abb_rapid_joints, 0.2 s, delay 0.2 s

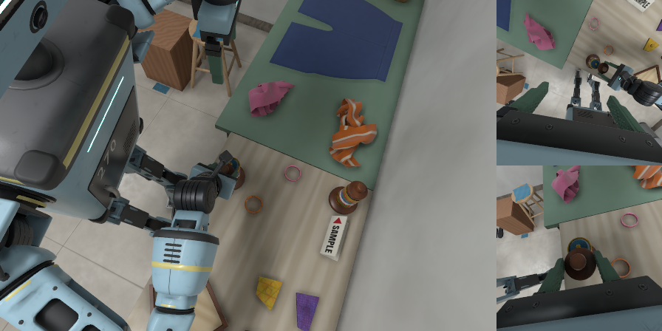R joints 87 33 -89 128 -123 55 21, 343 29 953, 13 62 -77, 98 -22 -1, 55. L joints 126 36 -64 114 -58 115 -91, 330 156 1258, 0 0 -100, 0 -100 0, 110. Torso joints 475. Base. Camera 434 -229 1641, -4 39 -92, 98 18 4
T_ROB_R: MoveAbsJ [86.6,33.1,-89.4,128.3,-122.7,54.8,21.5], vmax, fine, tool0;
T_ROB_R: g_MoveTo 55.0;
T_ROB_L: MoveAbsJ [126.5,36.4,-64.4,114.4,-57.7,115.0,-90.9], vmax, fine, tool0;
T_ROB_L: g_MoveTo 110.0;
Set_torso [475.2];
Set_base [0.0,0.0,0.0];

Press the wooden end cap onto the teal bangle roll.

T_ROB_R: MoveAbsJ [86.5,30.5,-89.2,126.5,-123.3,55.5,22.0], vmax, fine, tool0;
T_ROB_R: g_MoveTo 44.8;
T_ROB_L: MoveAbsJ [126.4,36.5,-64.3,114.4,-57.7,115.0,-91.0], vmax, fine, tool0;
Set_base [0.1,0.2,0.0];
